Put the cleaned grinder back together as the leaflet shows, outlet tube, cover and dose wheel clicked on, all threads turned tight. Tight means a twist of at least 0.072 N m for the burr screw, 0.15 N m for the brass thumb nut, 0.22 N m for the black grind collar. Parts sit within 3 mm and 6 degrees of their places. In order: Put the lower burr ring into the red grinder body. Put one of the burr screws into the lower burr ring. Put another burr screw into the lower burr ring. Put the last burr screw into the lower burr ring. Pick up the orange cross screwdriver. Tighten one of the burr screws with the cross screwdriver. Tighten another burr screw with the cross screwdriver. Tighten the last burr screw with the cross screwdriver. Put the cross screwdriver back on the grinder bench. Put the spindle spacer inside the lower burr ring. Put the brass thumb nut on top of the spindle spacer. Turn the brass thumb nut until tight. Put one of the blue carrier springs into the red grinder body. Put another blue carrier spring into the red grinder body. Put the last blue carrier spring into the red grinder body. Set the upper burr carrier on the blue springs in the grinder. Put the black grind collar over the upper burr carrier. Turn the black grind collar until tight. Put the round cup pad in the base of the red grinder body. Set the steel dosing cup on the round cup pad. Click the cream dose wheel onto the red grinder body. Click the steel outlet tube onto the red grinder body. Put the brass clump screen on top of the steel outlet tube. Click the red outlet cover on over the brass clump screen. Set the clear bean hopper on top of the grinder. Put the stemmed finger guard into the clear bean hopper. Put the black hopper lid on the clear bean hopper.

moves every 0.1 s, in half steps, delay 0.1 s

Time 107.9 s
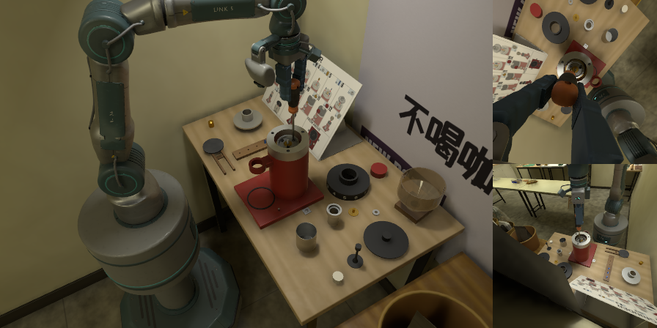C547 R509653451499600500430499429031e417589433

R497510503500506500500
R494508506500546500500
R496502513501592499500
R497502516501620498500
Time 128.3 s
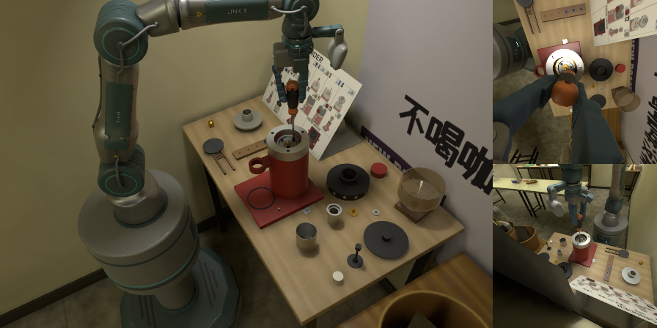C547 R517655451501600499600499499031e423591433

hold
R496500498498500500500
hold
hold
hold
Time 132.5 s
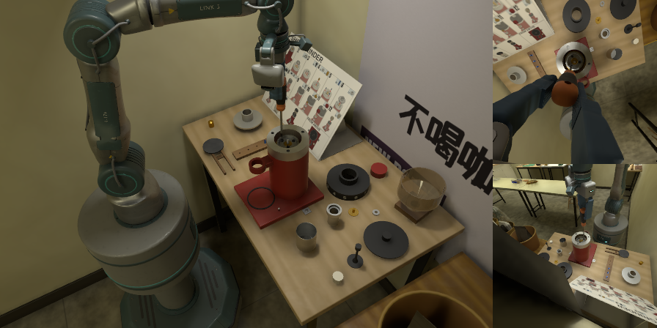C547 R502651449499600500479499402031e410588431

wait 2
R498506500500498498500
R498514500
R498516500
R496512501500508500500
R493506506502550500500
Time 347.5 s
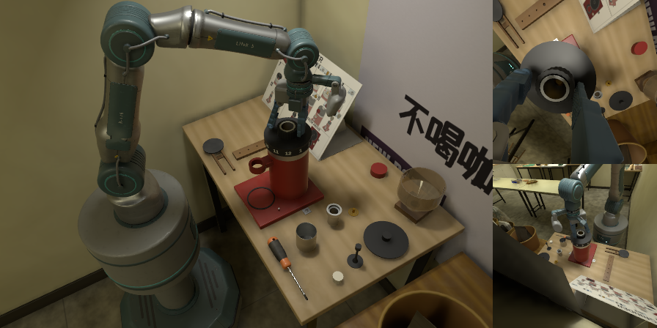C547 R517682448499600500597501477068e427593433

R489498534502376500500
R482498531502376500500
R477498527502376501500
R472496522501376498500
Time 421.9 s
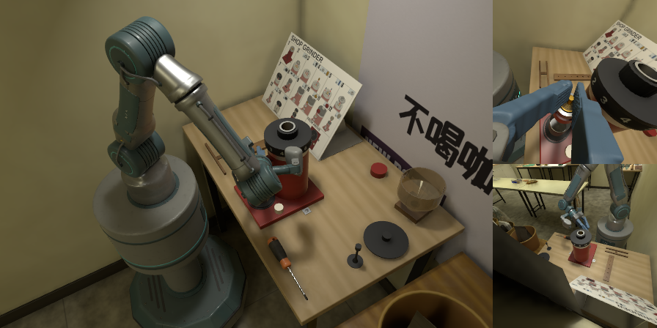C547 R486694443493548588600498508006e434596422

hold
hold
R498500502500500500506
hold
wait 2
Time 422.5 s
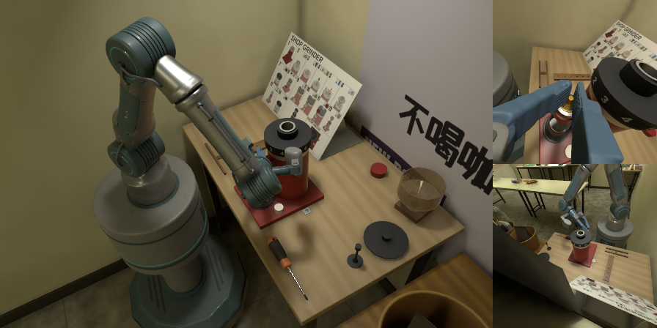C547 R486694443493547588600498508012e435596422

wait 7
R500486500
R502472496498498500500
R513450473494492495500
R528438449491486489500
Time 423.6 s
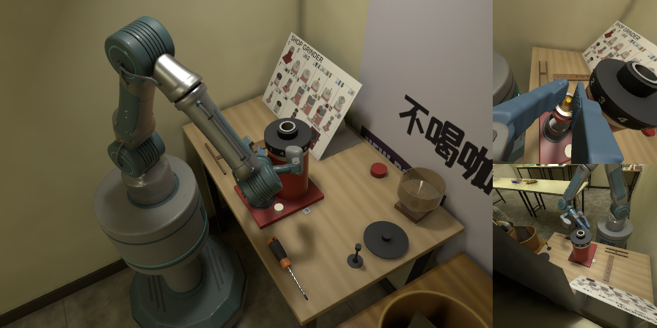C547 R487692442493548588600498509012e434595422

R557434439488478482500
R584440450486472479505
R606454481484466477500
R615470509483464474514
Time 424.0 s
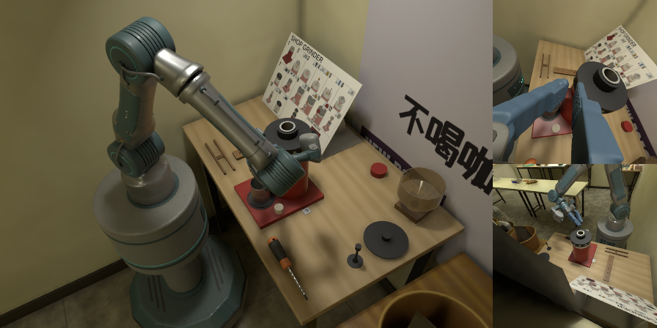C547 R500679431486557581596488526013e439598422

R615490534483462471500
R611504545482460469508
R606518552483458469500
R602526555483456468508
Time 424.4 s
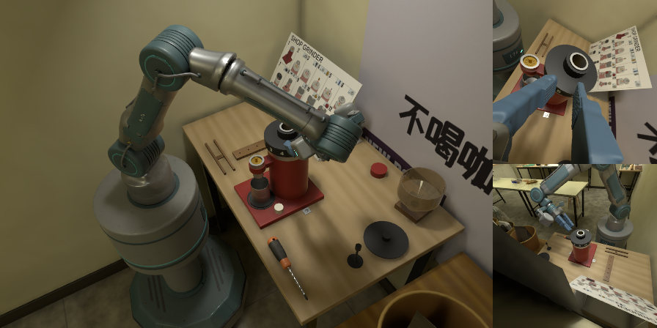C547 R520677436478568570584477549035e451603424

R599536556482456468500
R595542556482454466508
R590552557483454466500
R588560556485452467508
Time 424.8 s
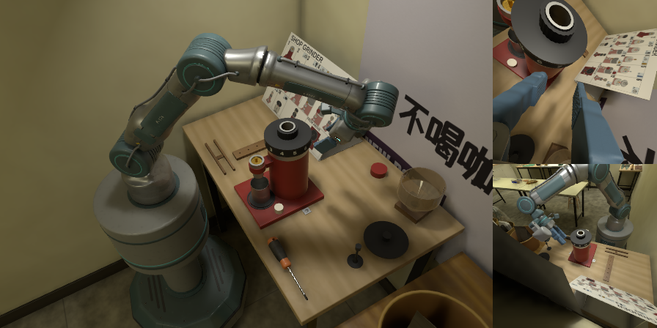C547 R542685448474582551554469578051e469616433

R583568554484452468500
R583574553483452468500
R578582549484454469500
R574592547485456470500
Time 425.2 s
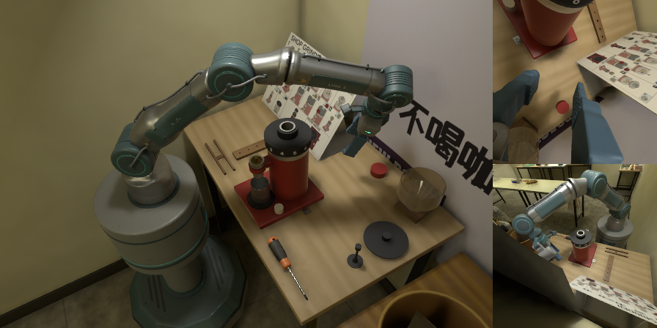C547 R557696457477591535523470592059e478625440

R570602542488456471500
R565608537488458472500
R556612531487462475500
R549610527489468478500
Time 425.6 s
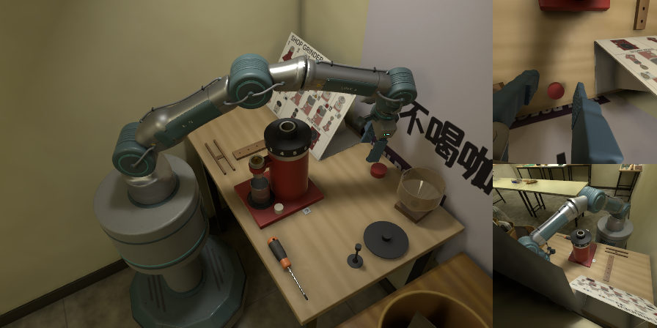C547 R572716466486597521489477597059e487638448

R535594517493476482500
R524572510495482488500
R511542505496490493500
R505522506
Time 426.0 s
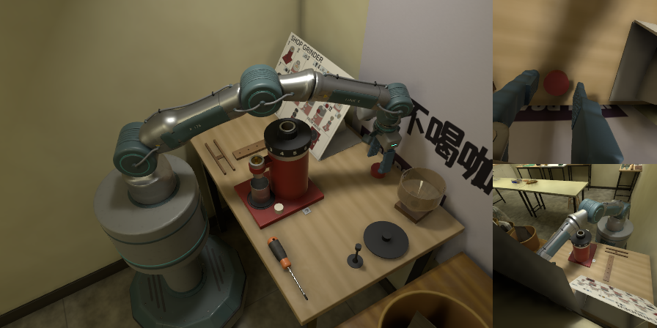C547 R580736469494599514468485594059e492650453

R499506502
R498502499501500498500
hold
hold
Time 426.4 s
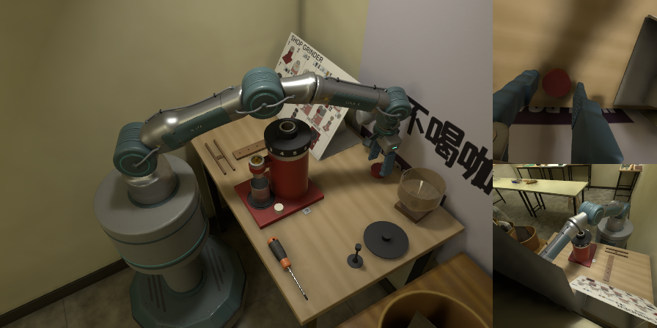C547 R581738470495599513468486594059e492650453

hold
hold
hold
R497496501
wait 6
R501506503
R505516504
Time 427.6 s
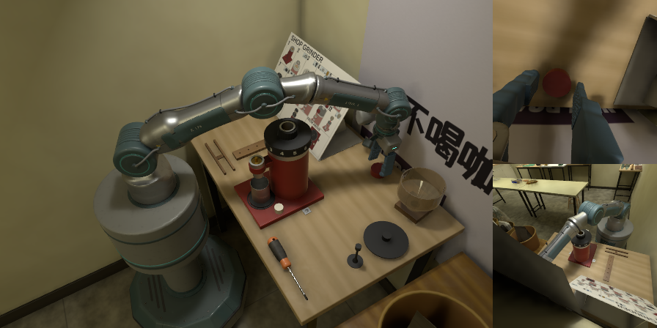C547 R581738470495599513468486594059e492650453

R503524503
R500520500498500499497
R499512497
R499504496
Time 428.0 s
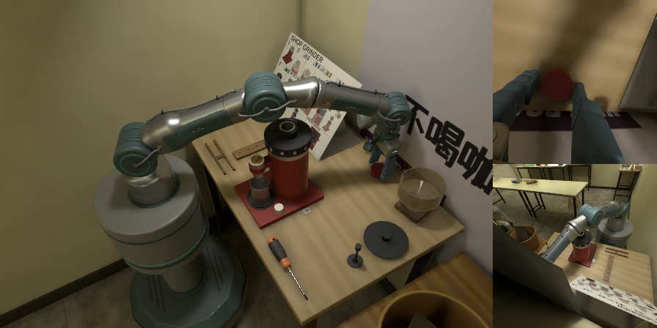C547 R582742470495599513468486594056e493654453

hold
hold
R496498501501500498487
hold
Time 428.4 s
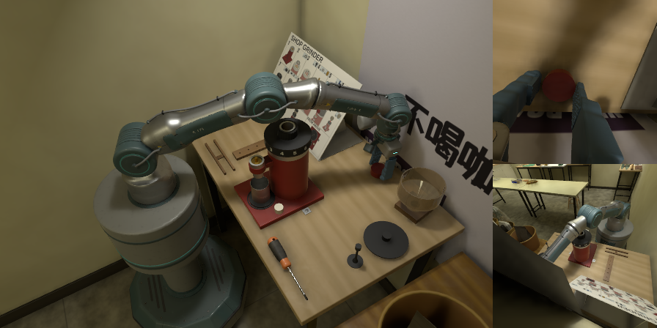C547 R582743469495599513468486594052e494654453

hold
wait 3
R497482501
R496464499
R485430493500498500500
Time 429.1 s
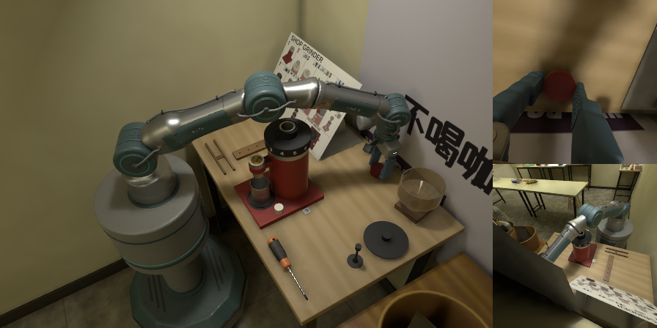C547 R582743469496599513468486594051e493653453

R472404484
R450384472500496500500
R434380460
R419384452499496502500
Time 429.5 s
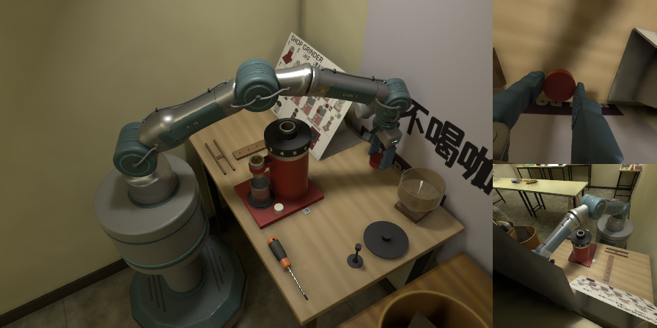C547 R576723465496599513466486593051e484634450

R414388450499496502500
R406396448499496502500
R400400447499496502500
R395406445499494504500
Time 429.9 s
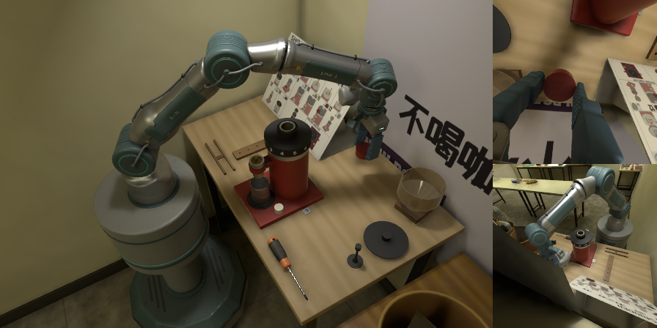C547 R561704456496599513464486592051e471617446

R393412445499494504500
R390418447499494502500
R384422450499494502500
R378428450
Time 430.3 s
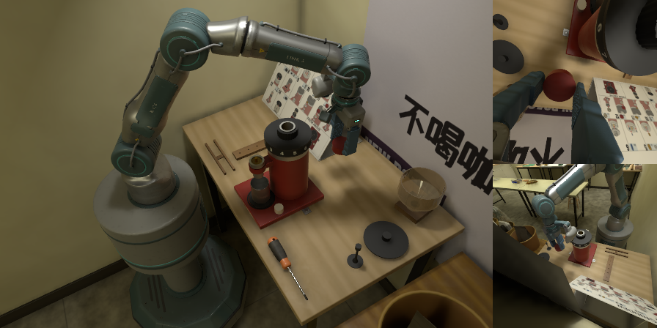C547 R538685444496599513460487591051e445598441

R374436453498496504500
R367446458499494502500
R364460467
R359486485501496503500
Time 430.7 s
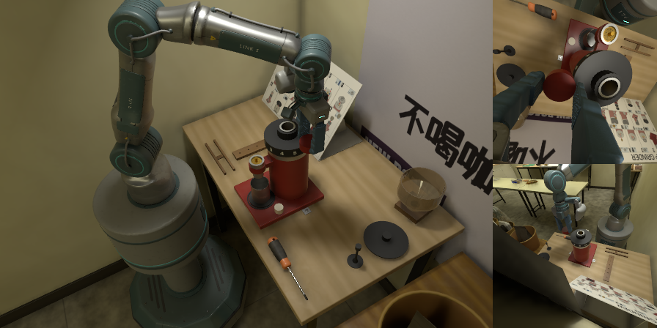C547 R516675435495599512457487589051e428590441

R362516505500496504500
R386548530498496504500
R415568545499496502500
R448570550
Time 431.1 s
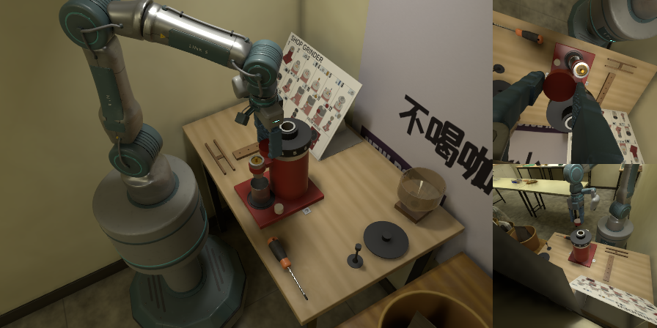C547 R488679436494599512455487588051e403586445

R470554541
R485532526
R492514512
R495504504500500500500
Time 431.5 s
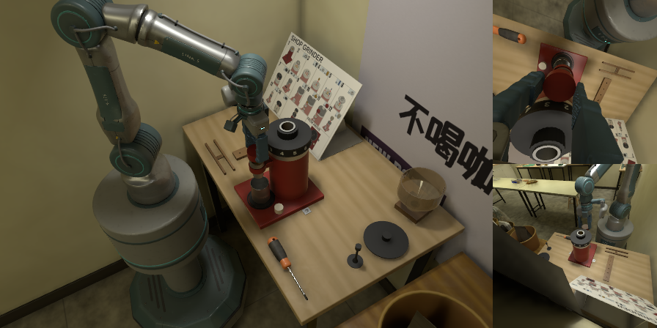C547 R483689443493599512454486588051e402586445

hold
hold
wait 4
R497502501
R499504502
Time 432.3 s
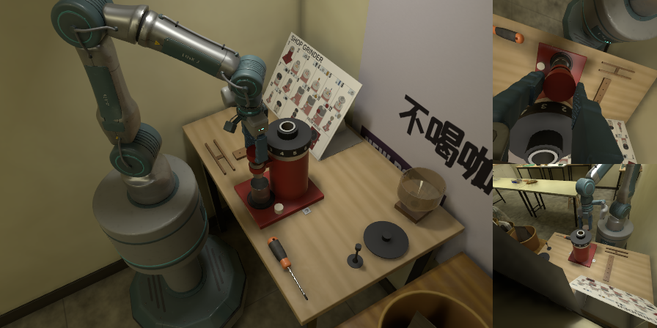C547 R483689444493599512454486588051e402586445

R499506502498500499500
R500506500
R497506501
R496506500
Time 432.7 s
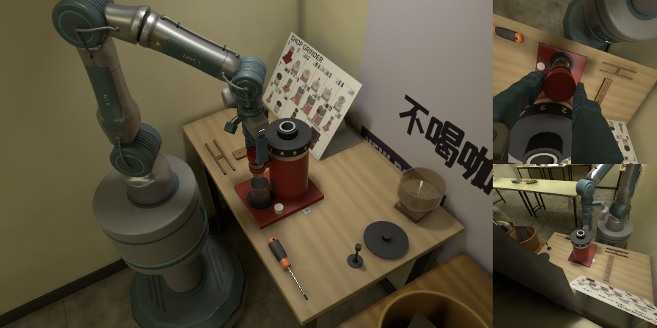C547 R483691444494599511454487588051e402586445

hold
hold
hold
R500504500
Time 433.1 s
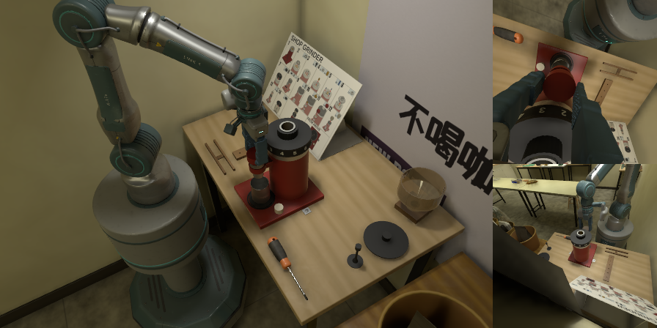C547 R483692444494599511454487588051e402586445

R500512500
R497516501
R497514501
R497510501503500499500
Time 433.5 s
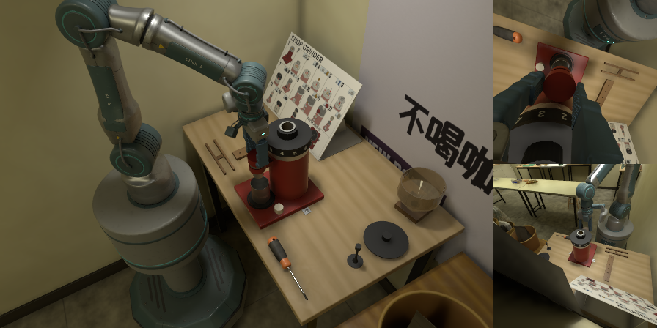C547 R483694444494599511454487588051e404586445

R497510501
R497512501504500502500
R497516501
hold
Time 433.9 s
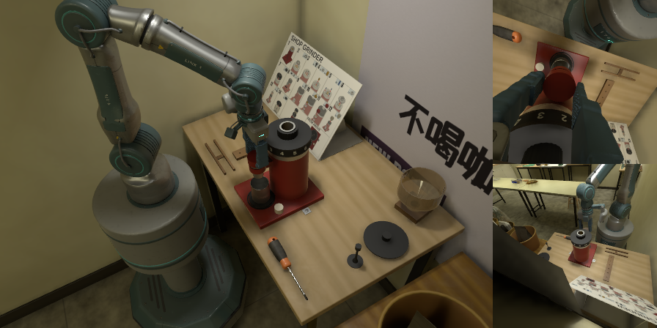C547 R483695444494599512454487588051e404586445

R497514501504500502500
hold
hold
R497508501502500501500
R497504501500500500500
R497500501
R497496501498500499500
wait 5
R498496499498500499510
R498496499498500499509
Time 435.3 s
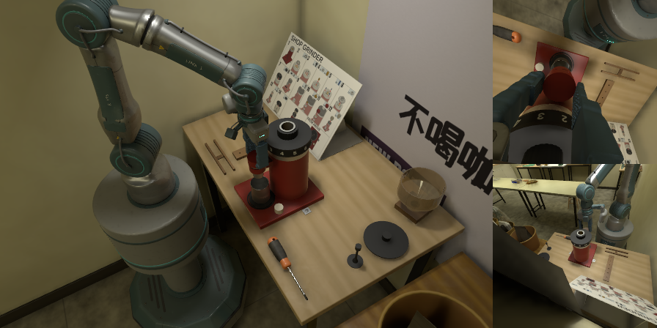C547 R483695444494599512454487588051e404586445

hold
hold
R498496499
hold
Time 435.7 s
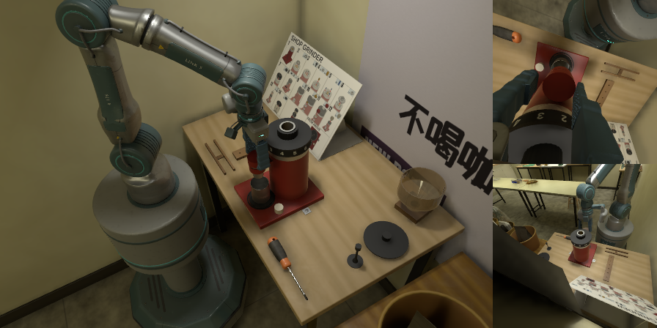C547 R483695444494599512454487588060e404586445

hold
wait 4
R496490503
R497480501
R508468480500496500500
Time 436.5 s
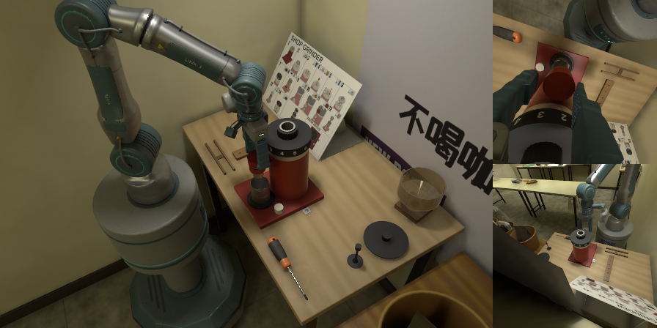C547 R483694444494599511454487588060e403586445

R525466452500492500500
R554474422498484499500
R580488412496478498491
R602504421497472498500
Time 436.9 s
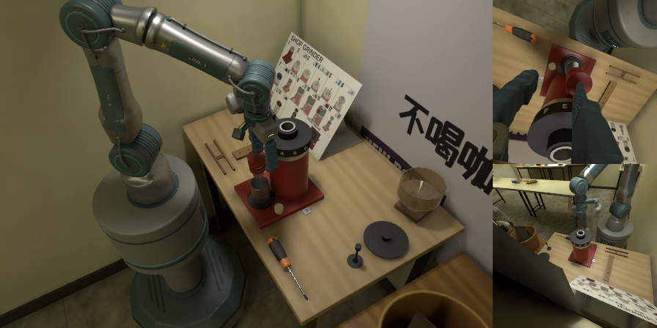C547 R490688433494599510447488584060e407586444

R616514439495470497481
R623524463495468496500
R626530478494466495490
R627534493494464495500
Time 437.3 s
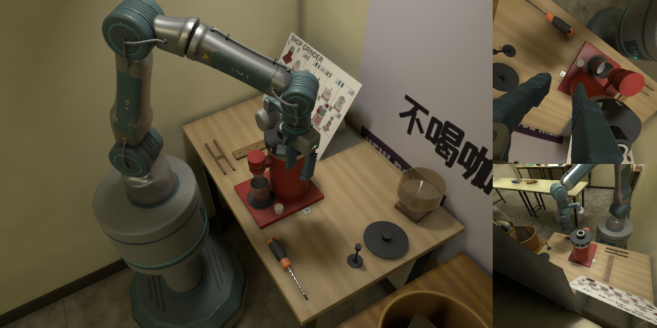C547 R514692422493599507431490572036e429591438

R627536501496462493490
R627538509496462493500
R626540515497462492495
R627540519497464492500
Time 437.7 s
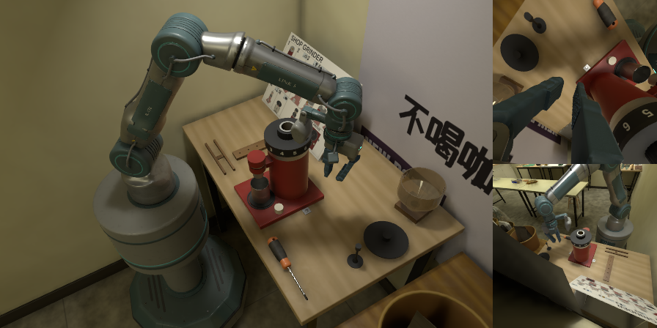C547 R539699422494600503415494552017e452602435

R626540518498466492500
R624538517496470493500
R618536517497472493500
R606530517498478494500
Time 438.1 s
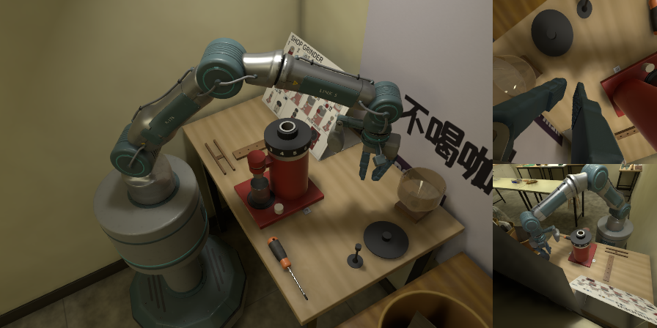C547 R564707425497600500405497532016e472618436

R592524511500482494500
R572516505501488496500
R554510503499492496500
R533504503499494496500
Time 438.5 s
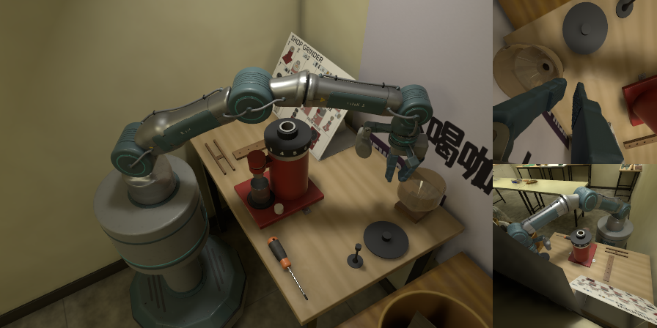C547 R583712426499600500402499520016e489643436

R517500503
R504498501
R500498502
hold
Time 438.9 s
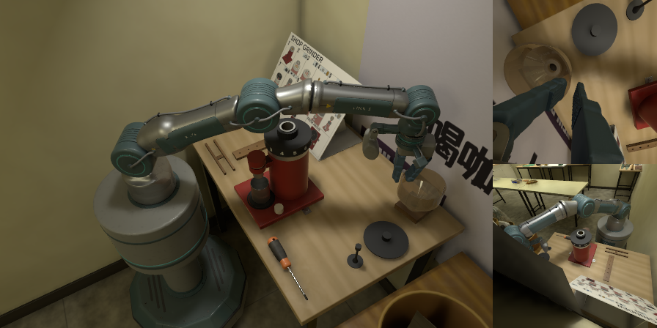C547 R585713427500600500402500518016e490647435

hold
hold
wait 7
R499506504
R503518506
